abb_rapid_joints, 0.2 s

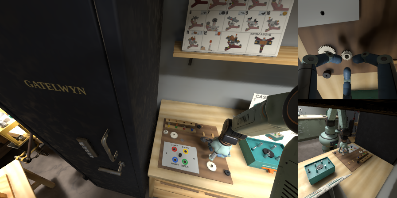R joints 11 28 120 2 27 24, 402 -83 903, -1 0 -100, 80 -60 0, 28, tips 0 -22 132, 19 11 133, -19 11 132. Torso joints 305. Base. Camera 53 227 1567, 74 15 -65, 20 -98 0
MoveAbsJ [11.2,27.7,120.0,2.1,27.1,23.7], vmax, fine, tool0;
g_MoveTo 27.9;
Set_thumb [0.0,-22.0,132.4];
Set_index [19.2,10.9,132.6];
Set_middle [-19.1,10.6,132.2];
Set_torso [305.2];
Set_base [0.0,0.0,0.0];

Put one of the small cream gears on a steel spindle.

MoveAbsJ [11.3,28.0,120.0,2.2,26.9,27.1], vmax, fine, tool0;
g_MoveTo 29.9;
Set_thumb [0.0,-22.7,132.3];
Set_index [20.2,11.3,132.7];
Set_middle [-20.2,11.1,132.2];
